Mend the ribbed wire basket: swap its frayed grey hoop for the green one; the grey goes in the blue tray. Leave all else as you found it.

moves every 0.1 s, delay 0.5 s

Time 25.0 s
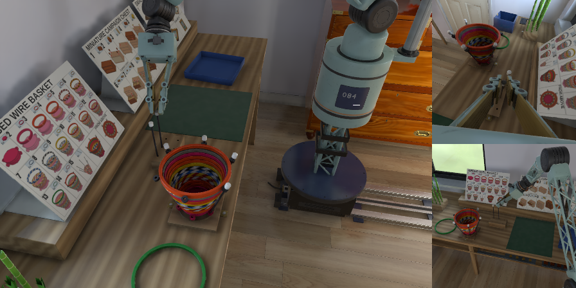C540 R456657483500571429400500500013e539517565

hold
hold
R500491509
R500481517
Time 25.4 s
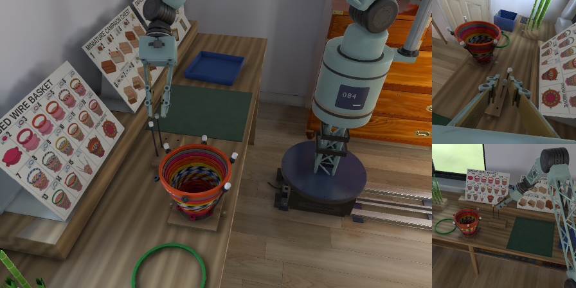C540 R456659483500571429400500500027e539517565

R502468519501501500500
R505466511503502499500
R516475490507504499500
R526489469510507499500
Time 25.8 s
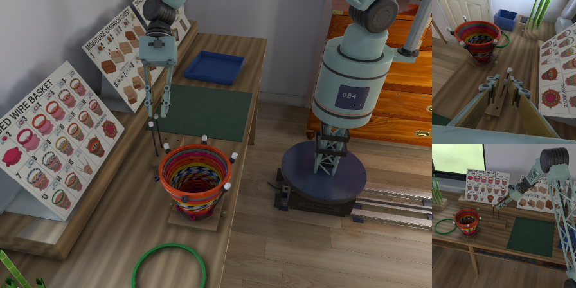C540 R456658484500571429400500501027e539516566

R531498454512508498500
R532499455513509499500
R530498456513509500500
R532499456513509500500
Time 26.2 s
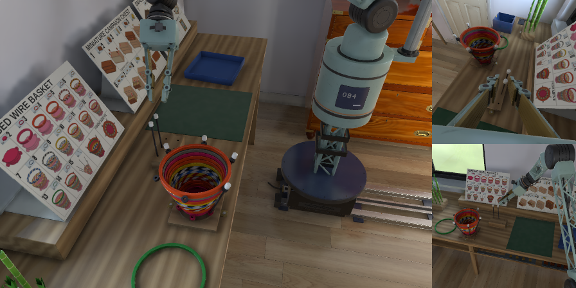C540 R459645488497573432400500504027e548506568

R529498458512509501500
R528499460511508501500
R526498462510507501500
R525499463509507502500
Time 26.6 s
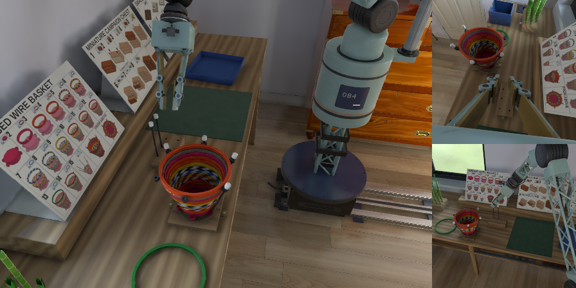C540 R472644469491584446401500517027e562498553

R526499463508507503500
R527499463508508503500
R526499462508508503500
R527499461508508504500
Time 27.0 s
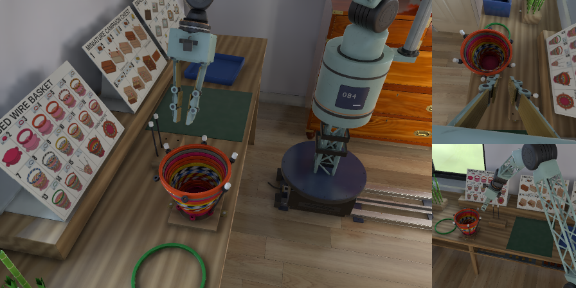C540 R485644450484591463405495530027e574495538

R529499459508508505500
R530499458507509505500
R530500457507509506500
R530500456506509506500
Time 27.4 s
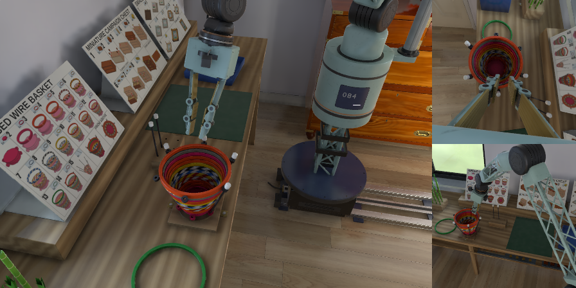C540 R495643437477594474408488538027e584495525

R530499456506510506500
R526504459505509506500
R521510464504508506500
R509516478503505504500
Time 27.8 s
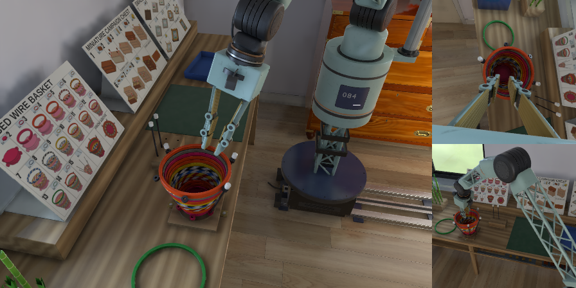C540 R507643419469594487415478547027e594500509

R498518491
R494513500
hold
hold
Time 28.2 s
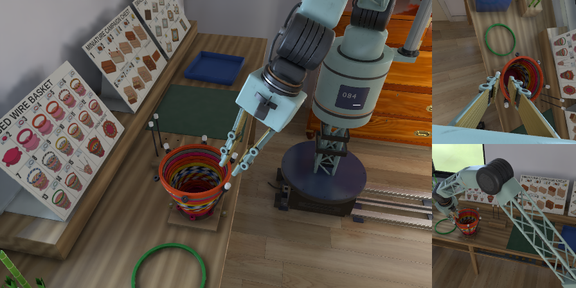C540 R519644402461592499424468556027e603509493

hold
R496508501
R493515501
R491519501
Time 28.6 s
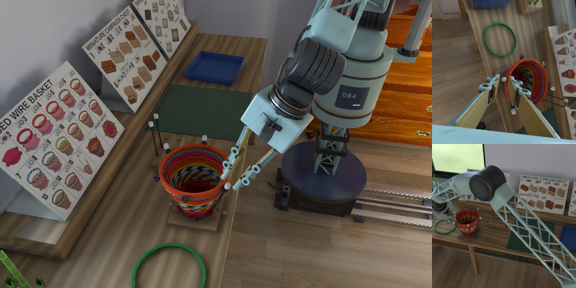C540 R518649399459591502425465556027e602514488

R493516501
R496509501
R499503500
hold
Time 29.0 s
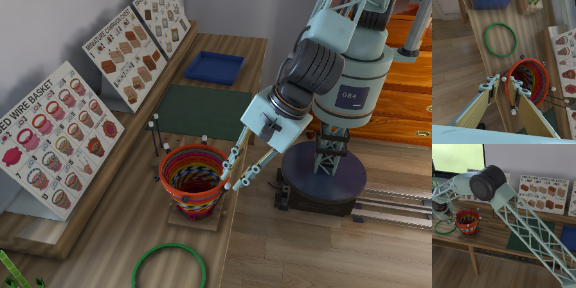C540 R517652400459591501425466556027e601515488

R501499499499500501473
hold
R500500500500500500500
hold
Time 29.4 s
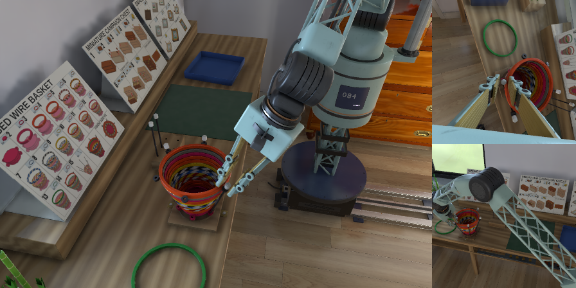C540 R514656400459591501425466556027e599518487

hold
hold
hold
hold
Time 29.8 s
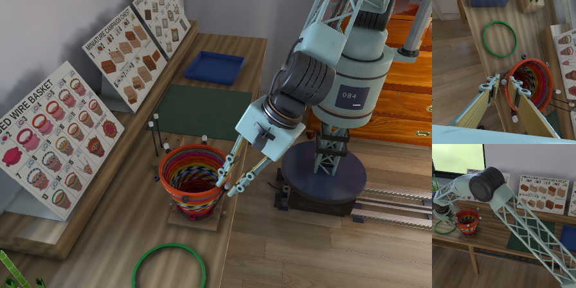C540 R515656400458591500425465557015e599517487

R503489498
R506478495
R509469493
R508470492
R508470493
